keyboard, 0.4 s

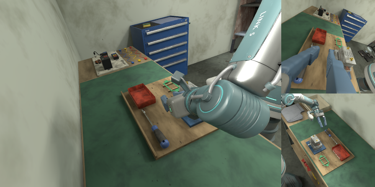R 67 299 380, -20 50 84, 96 -7 27, 26. Base. Camera 1317, -9 57 82, 99 16 0

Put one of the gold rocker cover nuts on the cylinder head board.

> d74 r3 w55 i4 e10 l6
